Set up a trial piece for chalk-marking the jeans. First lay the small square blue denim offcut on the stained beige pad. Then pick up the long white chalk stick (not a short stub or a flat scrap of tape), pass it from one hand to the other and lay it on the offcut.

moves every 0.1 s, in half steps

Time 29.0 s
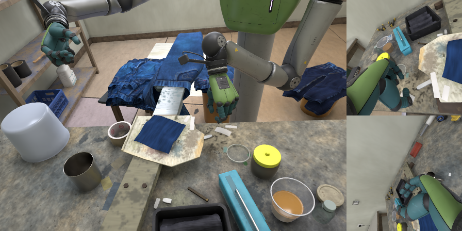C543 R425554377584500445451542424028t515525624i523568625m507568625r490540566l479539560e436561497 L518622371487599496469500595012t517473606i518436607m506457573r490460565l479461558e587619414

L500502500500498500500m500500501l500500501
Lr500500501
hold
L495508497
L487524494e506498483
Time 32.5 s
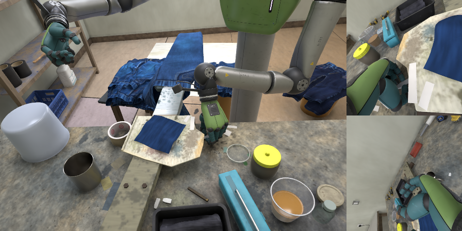C543 R425554376584500445451542424028t515525624i523568625m507568625r490540566l479539560e436561497 L511644368486599496469500595002t518467606i518443607m506457573r490460565l478461559e591618407

Lm500500497r500500497
Lt501491496i502510495m500500497r500500497l501499497
Lm500500497
Lm500500497r500500497l500500498
Lm500500497r500500497l500500498
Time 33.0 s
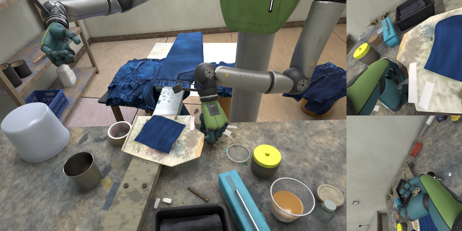C543 R425554377584500445451542424028t515525624i523568625m507568625r490540566l479539560e436561497 L511644368486599496469500595002t518466606i519443608m507457568r490460561l479460555e591618407

Le503498492
Lm500500497r500499497l500499498e507488459
Le511476428
Le511466417
Lm500499498r499499499l500499499e506460418
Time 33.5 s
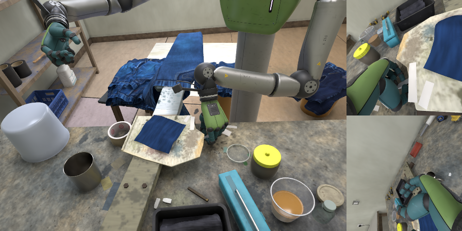C543 R425554377584500445451542424028t515525624i523568625m507568625r490540566l479539560e436561497 L511644368486599495469500595002t518466606i519443608m507457564r490459557l478459552e593614395

Le502454420
Le497450424
L501504498t500491496r500498499e494446429
L501504498500502500500e490442434
Le487436436
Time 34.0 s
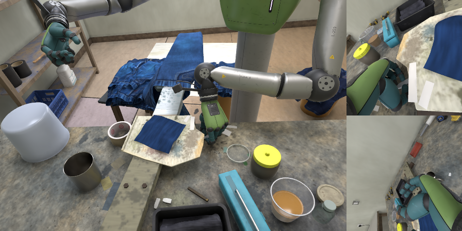C543 R425554377584500445451542424028t515525624i523568625m507568625r490540566l479539560e436561497 L511644368486599495469500595002t518466606i519443608m507456563r490457556l478458551e592600375

L501504498501500498500e482434443
Le478430450
L502506497e475428455
Le471424460
L504500498e476434468
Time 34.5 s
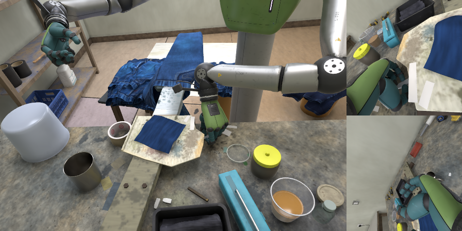C543 R425554377584500445451542424028t515525624i523568625m507568625r490540566l479539560e436561497 L511644368486599496469500595002t518466606i519443608m507456563r490457556l478458551e586581362

L508490498e488454478
L514478504e501472484
L524472511500500500500t500494497i501508496m500499500e513484487
L531468515t500497498i500505497e518488488
L534462517
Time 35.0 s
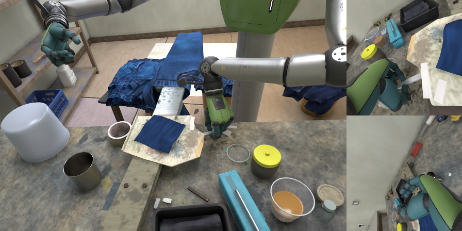C543 R425554376584500445451542424028t515525624i523568625m507568625r490540566l479539560e436561497 L516639370487599496469500595002t518466606i518443608m507455563r490457556l478458551e587573357

L528450516i501506497
L520434510
L508420505t500496498i501507496
L500410500502500501500t501495497i502508495
L487408494504502512500t501493497i502509495
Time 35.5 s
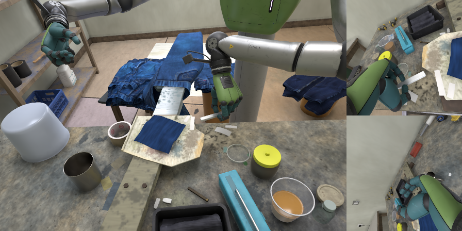C543 R425554377584500445451542424028t515525624i523568625m507568625r490540566l479539560e436561497 L521619373486599496469499595003t518466606i518443608m507455563r490457556l478458551e590567354

L470410488510506525500t501492496i502510494
L455420480515510539500t500493497i501509495
L446434477519510548500t500497498i501506497l500500499e549484484
L442442476518512553500t500495497i501507496e551494488
L438444474518512553500t500494497i501508496e550504492
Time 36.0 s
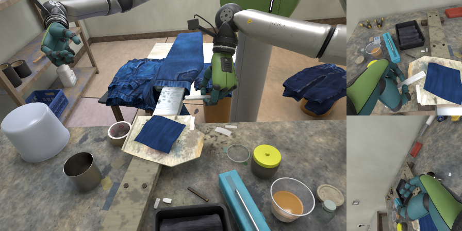C543 R425554376584500445451542424028t515525624i523568625m507568625r490540566l479539560e436561497 L507598368452587511481477596003t518466606i518443608m507455563r490457556l478458551e600562350

R512500493 L440446475518512553500t500493497i502509495e547514497
R532500480 L438448474520512554500t500492496i502510494e542520501
R548502470 L437450476520512554500t501491496i502511494e534526506
R552500465 L437448476519512555500e525530509
R553500466 L435448475519512555500e514534512
